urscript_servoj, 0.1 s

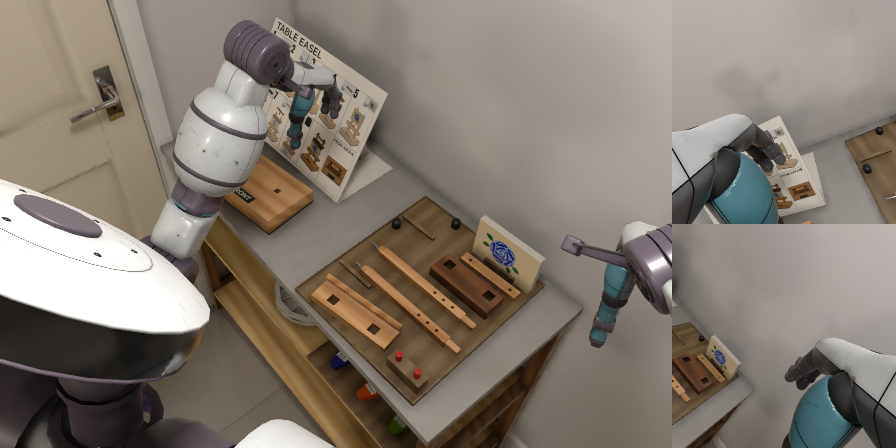R joints 9 110 12 127 81 -54 50, 576 -387 422, 0 0 -100, 100 0 0, 119, tips 21 -14 152, 30 130 154, 6 130 155. L joints 58 14 -6 107 17 -109 7, 758 223 326, 0 0 -100, -100 8 0, 97, tips 22 0 153, 30 -116 155, 6 -117 154. Torso joints 521. Base. Camera -27 -307 1129, 55 34 -76, 52 -86 0
servoj([0.1623, 1.9284, 0.2113, 2.2138, 1.4137, -0.9446, 0.8719]) # right
rq_move(0) # right
set_thumb([0.021, -0.014, 0.152]) # right
set_index([0.030, 0.130, 0.154]) # right
set_middle([0.006, 0.130, 0.155]) # right
servoj([1.0115, 0.2379, -0.1095, 1.8663, 0.3053, -1.8952, 0.1299]) # left
rq_move(48) # left
set_thumb([0.022, 0.000, 0.153]) # left
set_index([0.030, -0.116, 0.155]) # left
set_middle([0.006, -0.117, 0.154]) # left
set_torso([0.521])
set_base([0.000, 0.000, 0.0000])

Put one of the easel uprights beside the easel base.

servoj([0.1631, 1.9275, 0.2104, 2.2150, 1.4126, -0.9451, 0.8726]) # right
servoj([0.9626, 0.2305, -0.1574, 1.9000, 0.3232, -1.8600, 0.1492]) # left
rq_move(86) # left
set_thumb([0.022, -0.010, 0.153]) # left
set_index([0.030, -0.106, 0.155]) # left
set_middle([0.006, -0.106, 0.154]) # left
set_base([0.000, 0.000, -0.0002])
